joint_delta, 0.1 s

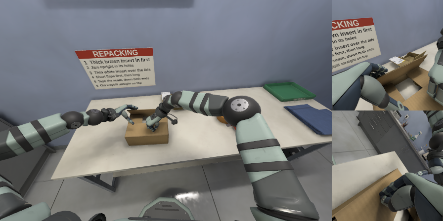R joints 107 2 58 71 24 -43 -105, 489 90 118, 1 0 -100, -32 95 0, 0, tips 12 34 102, 18 41 105, 4 39 104, -10 42 102. L joints 115 68 53 112 15 2 -37, 542 200 176, 11 -65 -75, -99 0 -14, 81, tips 13 11 103, 18 -90 104, 4 -88 105, -10 -89 103. Torso joints 712. Base. Head 2 46. Camera 134 5 647, 69 3 -72, 4 -100 0

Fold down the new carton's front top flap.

R497499498498500500499500t500501500i500498499m500501501r500500500 L473523478535467528470500t500500500i500500500m500503501r500502500 B500500500 E500500
